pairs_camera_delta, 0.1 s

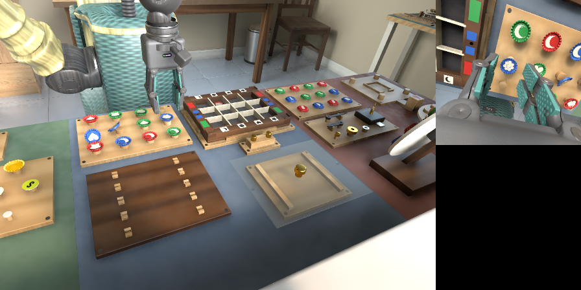R -122 -105 648, -7 79 61, -91 21 -37, 43. Camera 381, 7 -79 -61

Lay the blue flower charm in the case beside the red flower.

position x=-1 y=+10 z=+7 rotation rx=-0.1 ry=-0.1 rz=+0.0
